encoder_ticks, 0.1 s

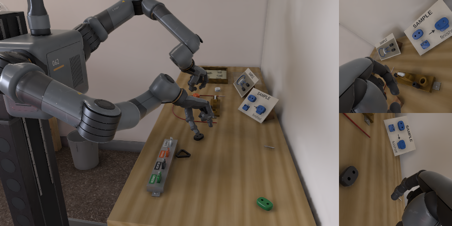R joints 68 27 -82 101 18 -67 42, 581 112 94, 46 -26 -85, 62 78 9, 39, tips 17 8 123, 27 84 125, 6 44 75, -13 40 67. L joints 116 76 -126 107 -111 83 -75, 519 358 151, -10 23 -97, -54 -83 -14, 3, tips 17 -32 108, 25 -60 109, 6 -44 74, -13 -40 67. Torso joints 613. Base. Camera 682 -889 592, -21 89 -40, 98 22 -2
2826,2357,1116,3194,2258,1286,2529,39,17,8,123,27,84,125,6,44,75,-13,40,67,3370,2917,616,3267,786,2997,1189,3,17,-32,108,25,-60,109,6,-44,74,-13,-40,67,613,0,0,2048

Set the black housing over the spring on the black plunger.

2829,2261,1065,3135,2179,1254,2568,40,17,8,123,27,84,125,6,44,75,-13,40,67,3372,2920,614,3267,783,2996,1187,3,17,-33,108,25,-60,109,6,-44,75,-13,-40,67,613,0,0,2048
